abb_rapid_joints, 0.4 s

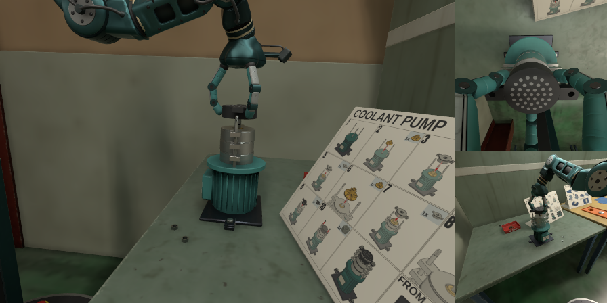R joints 5 34 76 34 -88 126, 599 13 246, 0 0 -100, -59 -81 0, 73, tips 0 -44 152, 39 23 152, -39 23 152. Torso joints 806. Base. Camera 580 -582 287, -1 97 -23, 100 2 5
MoveAbsJ [5.4,34.3,76.1,33.8,-87.6,126.1], vmax, fine, tool0;
g_MoveTo 73.2;
Set_thumb [0.0,-44.1,152.0];
Set_index [39.1,22.6,152.1];
Set_middle [-39.4,22.7,152.1];
Set_torso [805.7];
Set_base [0.0,0.0,0.0];

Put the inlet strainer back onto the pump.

MoveAbsJ [5.4,34.0,73.2,33.9,-85.0,124.4], vmax, fine, tool0;
g_MoveTo 58.3;
Set_thumb [0.0,-27.4,148.5];
Set_index [17.9,10.0,146.8];
Set_middle [-18.1,10.1,146.8];
Set_base [0.1,0.0,0.0];
